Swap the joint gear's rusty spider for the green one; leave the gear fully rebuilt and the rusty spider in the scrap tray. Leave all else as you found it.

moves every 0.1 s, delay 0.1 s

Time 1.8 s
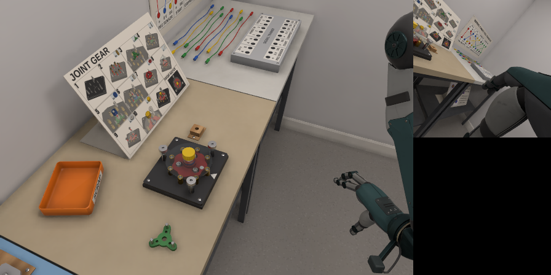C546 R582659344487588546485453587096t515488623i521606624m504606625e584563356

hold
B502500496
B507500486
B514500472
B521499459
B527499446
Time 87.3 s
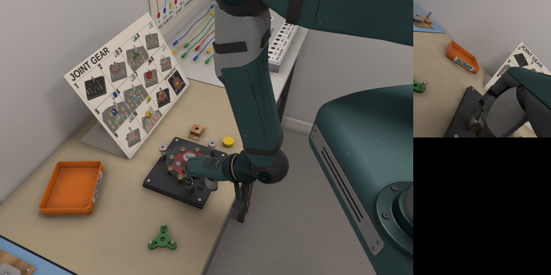C546 R493666362471595514415468542000t522544581i516553626m506543574e514540356

R509500513500504500500i501495499
R506500517500505500500i500498499
R502500517500505500500
R496500515
R491500513
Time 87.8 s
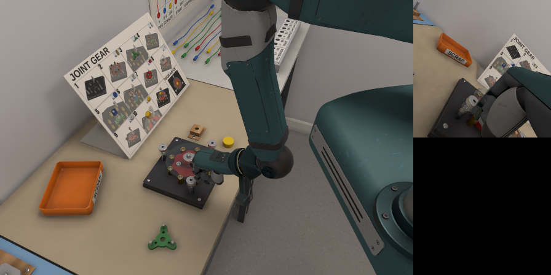C546 R496666369472595516418468548000t522544581i518544623m506543575e516540361

R488500508
R486500502500499500500i499507503
R485500495500497500500i498510504
R484500488500496501500i498513506
R484500482500496501500i497516506
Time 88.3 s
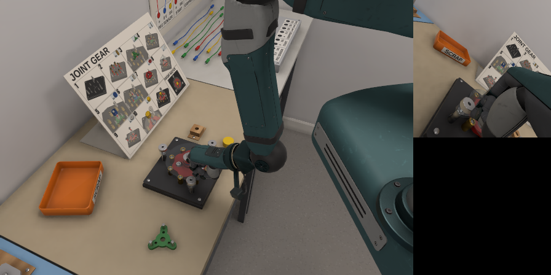C546 R494666372473595515417469547000t522544581i520535618m506543575e517539362

R488501481501496501500i496519508
R498502487500497501500i496521508
R508502493i498510504
R512500494
R512500496i501494499
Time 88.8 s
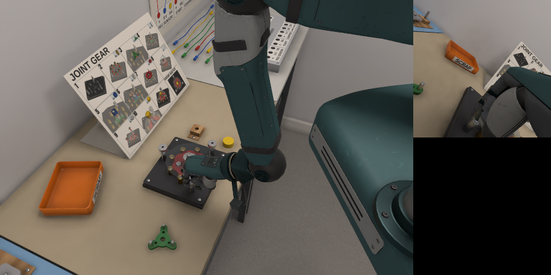C546 R492666363471595514415467542000t522544581i516555626m506543574e514540356

R511500504500502500500i501492498
R509500513500504500500
R506500517500505500500
R503500517500504500500
R496499515500503500500i500502501
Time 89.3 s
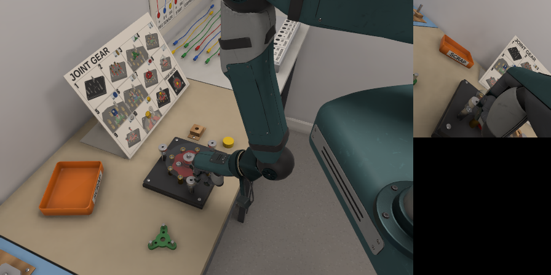C546 R496666368472595516418468547000t522544581i518546624m506543574e516541360

R492499514500502500500
R496500512500502500500i499505502
R502500509500502500500i499508503
Ri499506502
Ri500501500
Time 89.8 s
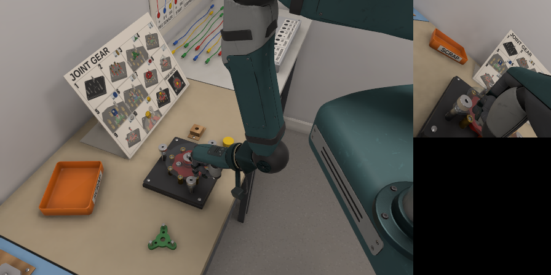C546 R495666373473595517420468550000t522544581i517549625m506543575e518539364

Ri500499500
hold
R499500500i500499500
R493501498500498500500
R487502494500497500500
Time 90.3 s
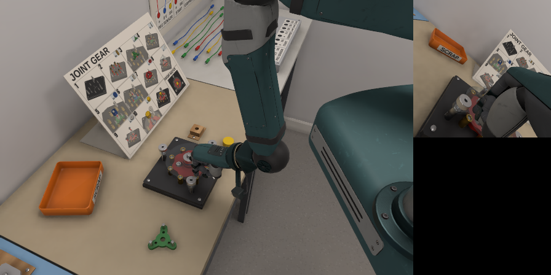C546 R495666373473595517420468550000t522544581i517549625m506543574e518539364

R486502491500496500500
R489501488500496500500
R495501483500496500500i501496499
R501500481500496500500
R506500482500497500500i501491497
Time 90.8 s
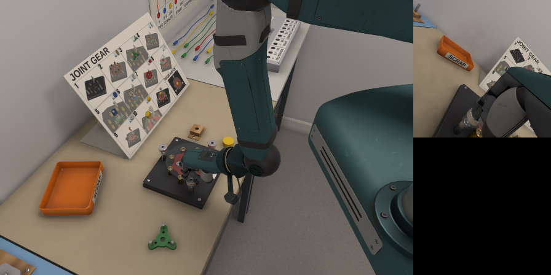C546 R489667368471594515417467545000t522544581i516556627m506543575e515539360

R510500485500498500500i501488497
R513500490i501488496
R514500496i502490497
R511500505500502500500i500499500
R508500512499504500500
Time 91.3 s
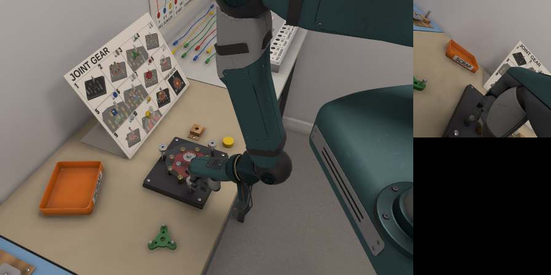C546 R494667363471594515416467543000t522543581i518544623m506543575e514541357

R506500517499505500500i500502501
R504500518500505500500i500502501
R498500516
R491500512i499503501
R488500506i499503501
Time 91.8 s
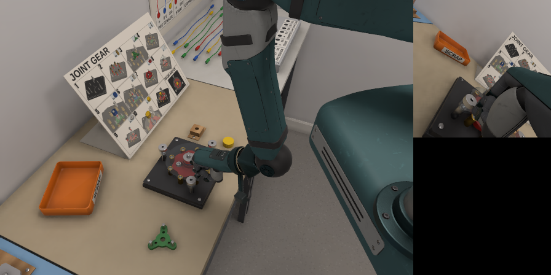C546 R496667371472595517419467549000t522544581i518544623m506543575e517541362

R487499501500499500500
R487499495500497500500
R487500489500496500500i499506502
R493500482500496500500i500501500
R500500480500496500500
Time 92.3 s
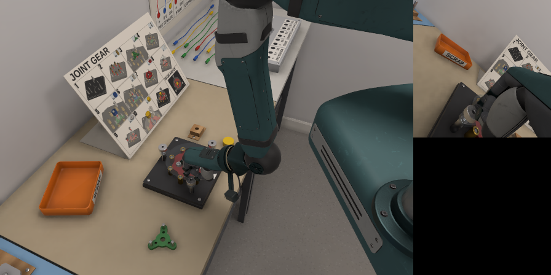C546 R489667370471595516417467546000t522544581i516554626m506543575e516539361

R507500483500497500500i500497499
R510500486500498499500
R513501490i500495499
R514500496500501500500i501495499
R512500505500503500500
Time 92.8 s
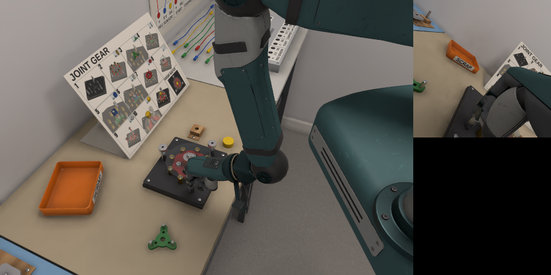C546 R493667363471595515415468542000t522544581i517549625m506543575e514540357

R508500512500504500500
R505500516500505500500
R503500517500505500500
R497500516
R491500513500502500500
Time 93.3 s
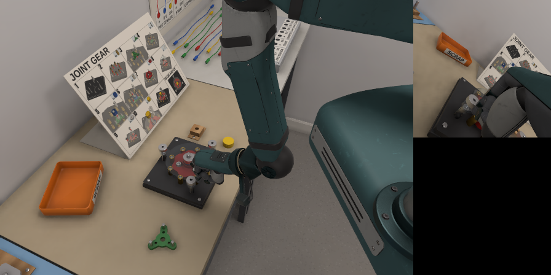C546 R496667370472595516419468548000t522544581i518545624m506543574e516541362

R489499507500500500500
R487499501500499500500i499503501
R488500495500497500500i499504501
R489500488500496500500i499504501
R494500483500496500500i499503501
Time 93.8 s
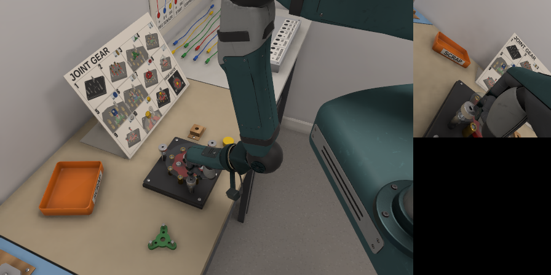C546 R491666372472595516418468547000t522544581i517550625m506543575e516539362

R500500480500496500500i500501500
R506500482500496500500i500497499
R510500486i500496499
R513501490i501494498
R514500496i501495498
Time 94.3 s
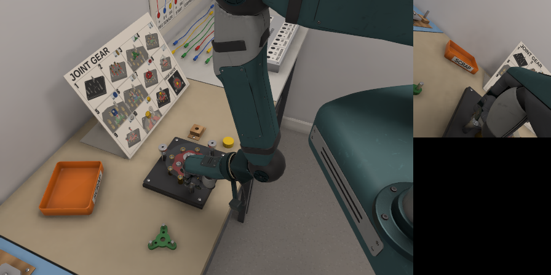C546 R491666364471595515415467542000t522544581i517552626m506543574e514540357

R512500504500502500500i500497499
R509500512500504500500i500498499
R506500517499505500500i500498500
R503500518500505500500i500500501
R497500516500503500500i500501500
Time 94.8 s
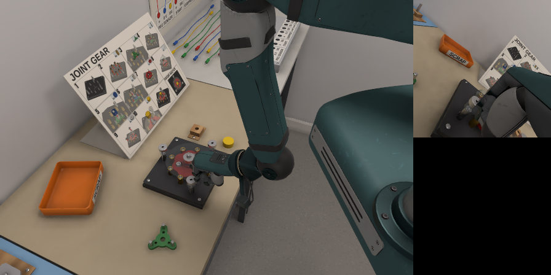C546 R496666368472595516418468547000t522544581i518545623m506543574e516541361

R492500512i500502501
R489500506
R488499501500499500500i499505502
R487499495500497500500i498508503
R486500489500496500500i499507502
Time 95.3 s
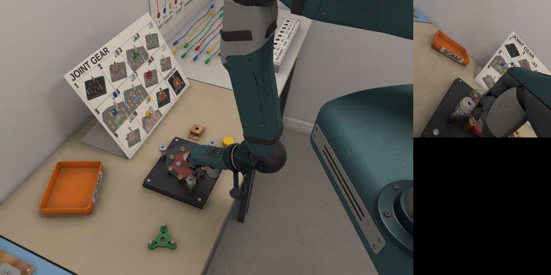C546 R493666372472595516419468548000t521543581i518543623m506543575e517539363

R489500482500495500500i499504501
R499500479500496500500
R507500482500497500500i501495499
R510500487500498500500i501491498
R512501491i501491498
